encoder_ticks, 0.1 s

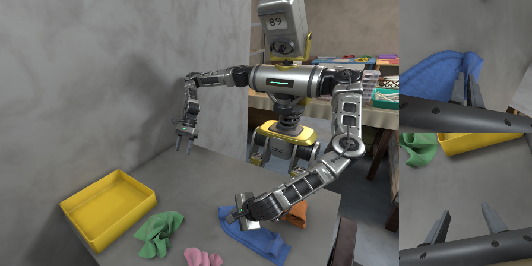R joints 65 78 -85 123 50 -56 53, 436 -311 136, 50 4 -86, 7 -100 0, 60. L joints 62 17 -78 45 112 -67 -24, 528 46 38, -14 -64 -76, -55 -59 59, 7. Torso joints 448. Base. Camera 943 330 637, -63 -63 -45, -68 73 -8
2791,2931,1076,3445,2622,1412,2648,60,2748,2244,1157,2560,3318,1289,1776,7,448,0,0,2048

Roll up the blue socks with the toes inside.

2791,2931,1076,3445,2622,1412,2648,60,2752,2264,1146,2608,3294,1322,1812,7,448,0,0,2048
